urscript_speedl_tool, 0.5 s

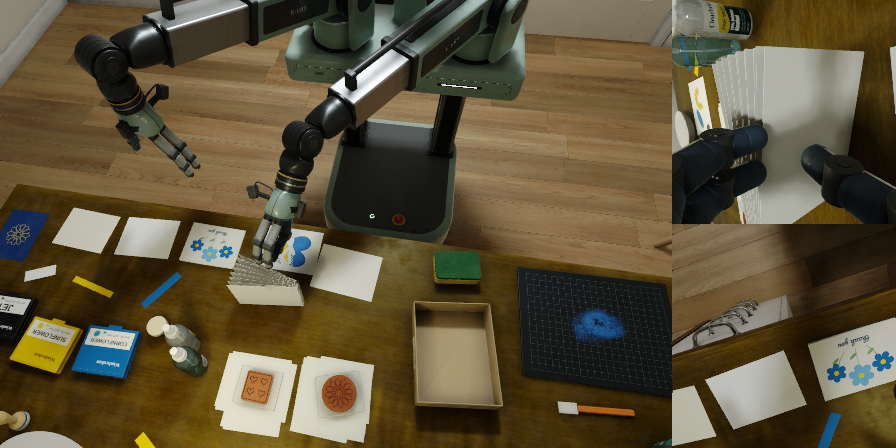R -401 698 572, 0 100 0, 90 0 -44, 126, tips 0 -75 146, 12 74 147, -12 74 147. L -176 784 372, -33 67 -66, 30 74 60, 19, tips 0 19 145, 12 -18 146, -12 -18 146. Camera 1642, -5 87 49, 100 5 0

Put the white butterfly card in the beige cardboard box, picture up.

speedl(in_tool([0.000, 0.000, 0.000, 0.00, 0.00, 0.00]), a=5) # right
rq_move(0) # right
set_thumb([0.000, 0.000, 0.000]) # right
set_index([0.000, 0.000, 0.000]) # right
set_middle([0.000, 0.000, 0.000]) # right
speedl(in_tool([0.000, 0.012, -0.013, 0.00, 0.00, 0.00]), a=5) # left
rq_move(216) # left
set_thumb([0.000, 0.000, 0.000]) # left
set_index([0.000, 0.000, 0.000]) # left
set_middle([0.000, 0.000, 0.000]) # left
